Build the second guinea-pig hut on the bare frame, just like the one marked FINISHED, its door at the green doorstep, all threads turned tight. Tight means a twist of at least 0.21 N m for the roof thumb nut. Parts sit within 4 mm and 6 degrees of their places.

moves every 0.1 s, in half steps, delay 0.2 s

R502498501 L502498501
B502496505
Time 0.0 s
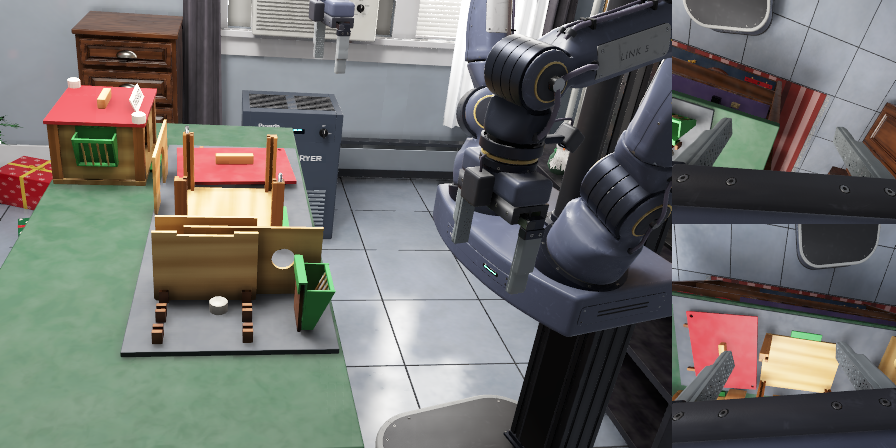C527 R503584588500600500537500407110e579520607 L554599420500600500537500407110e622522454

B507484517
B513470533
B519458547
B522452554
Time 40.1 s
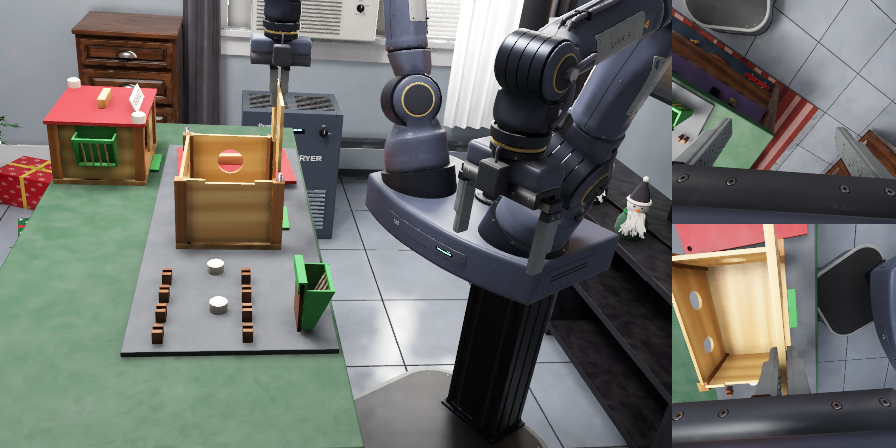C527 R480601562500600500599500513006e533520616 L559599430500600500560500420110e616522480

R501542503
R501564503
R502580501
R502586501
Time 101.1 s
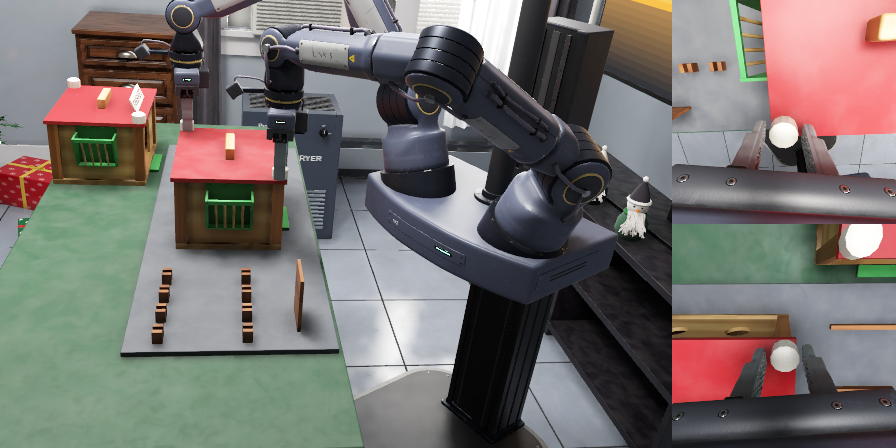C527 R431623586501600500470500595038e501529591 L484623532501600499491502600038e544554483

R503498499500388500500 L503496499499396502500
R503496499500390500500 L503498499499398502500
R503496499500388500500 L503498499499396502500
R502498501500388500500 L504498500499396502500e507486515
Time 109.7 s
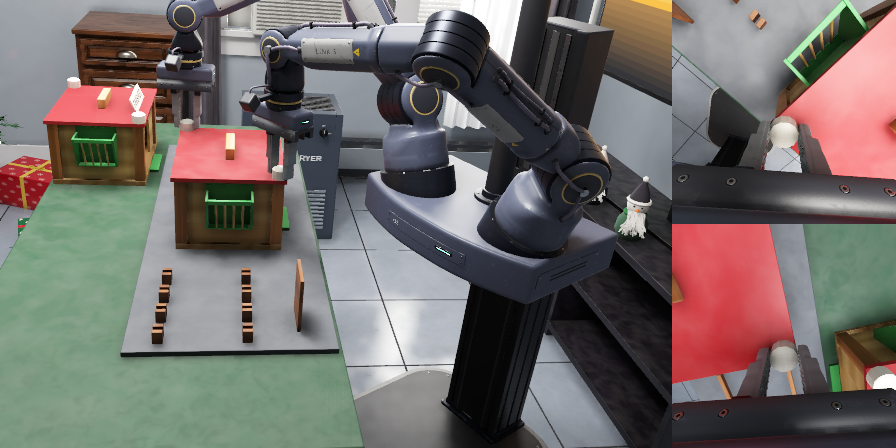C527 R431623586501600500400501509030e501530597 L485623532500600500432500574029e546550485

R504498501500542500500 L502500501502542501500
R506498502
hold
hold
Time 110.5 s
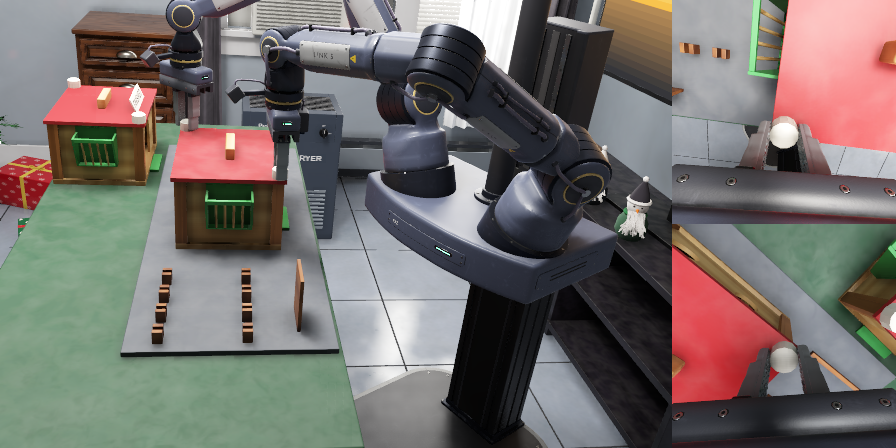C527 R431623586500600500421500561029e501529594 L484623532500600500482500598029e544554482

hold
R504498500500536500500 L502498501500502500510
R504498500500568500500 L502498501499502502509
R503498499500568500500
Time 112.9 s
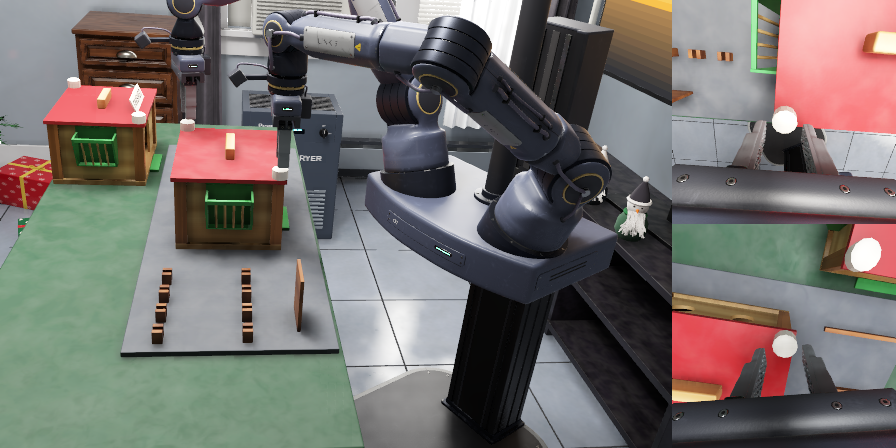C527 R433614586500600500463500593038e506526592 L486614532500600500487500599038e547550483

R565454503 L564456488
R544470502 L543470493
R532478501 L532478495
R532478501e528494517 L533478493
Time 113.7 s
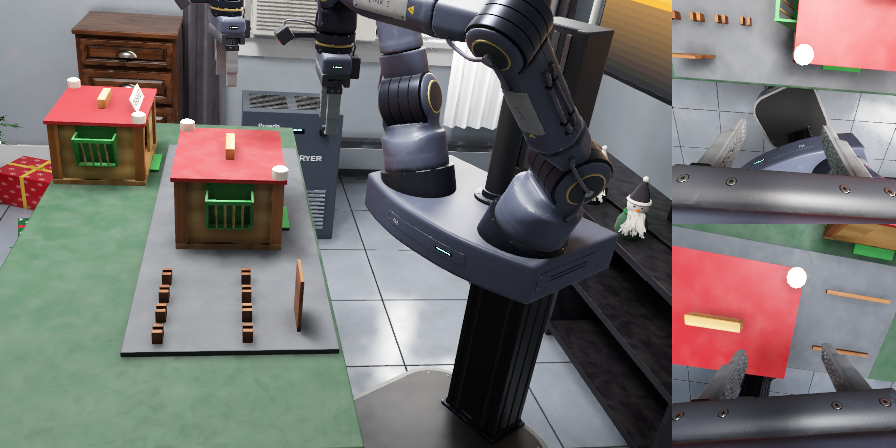C527 R452596587500600500463500593080e526519607 L505596529500600500487500599080e563539476

R513492499e512498496
Re503498497
L502498501
R504498501
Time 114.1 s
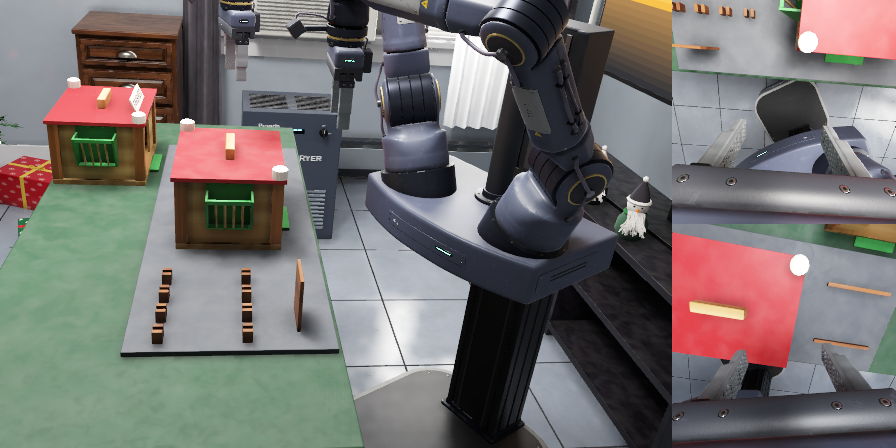C527 R456593588500600500463500593080e530519608 L509593528500600500487500599080e566537475

hold
hold
hold
hold
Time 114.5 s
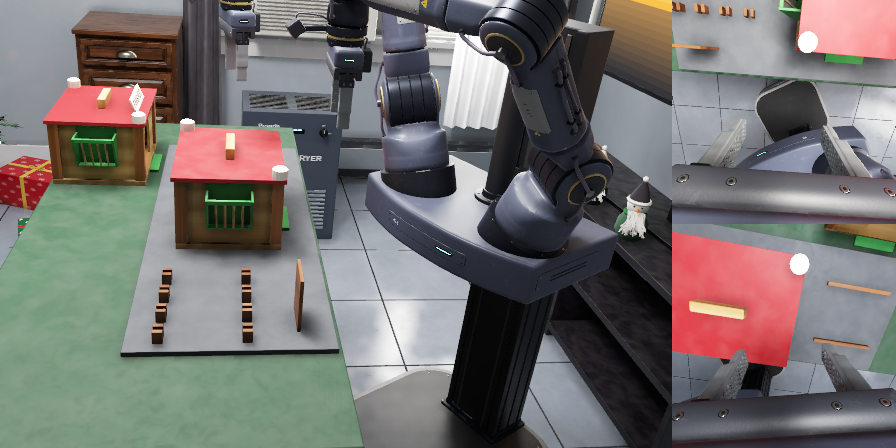C527 R456593588500600500463500593080e530518608 L509593528501600500487500599080e566537475

hold
hold
hold
hold
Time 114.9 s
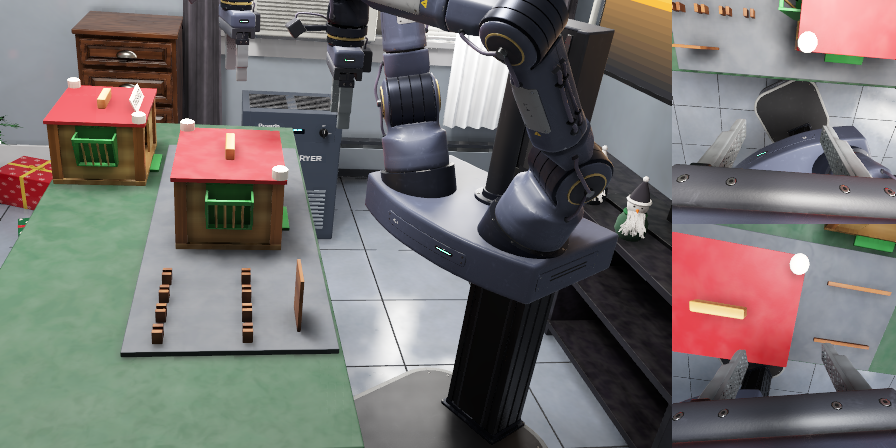C527 R456593588500600500463500593080e530518608 L509593528501600500487500599080e566537475

hold
hold
hold
hold
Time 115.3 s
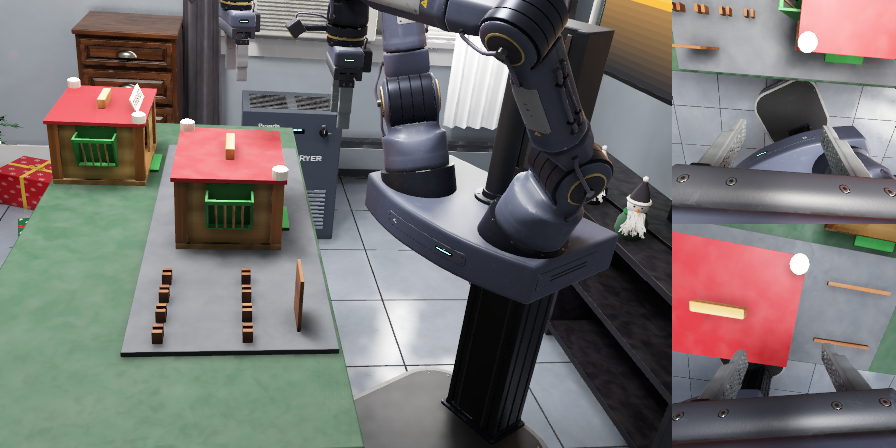C527 R456593588500600500463500593080e530518608 L509593528501600500487500599080e566537475

done
